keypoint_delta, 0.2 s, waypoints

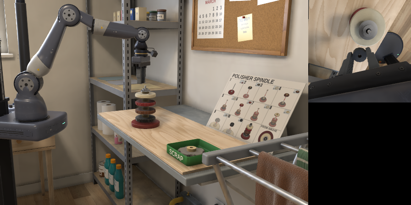R -63 212 1535, -1 100 0, -41 -1 -91, 33. Base. Camera 1277, 0 21 98, 100 0 0

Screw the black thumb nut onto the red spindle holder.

R516493464491500494512500506 B500500500
